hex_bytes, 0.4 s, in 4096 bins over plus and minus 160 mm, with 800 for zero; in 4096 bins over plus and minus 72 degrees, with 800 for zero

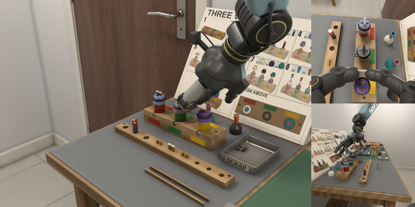R 83 351 760, -38 81 44, 72 -3 69, 10, tips 0 -20 158, 30 106 171, 0 14 160, -30 105 171. Camera 448, -1 42 91, 100 3 0

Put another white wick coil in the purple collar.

7A58108267FF877800FFF800800800800800800800800800800800800
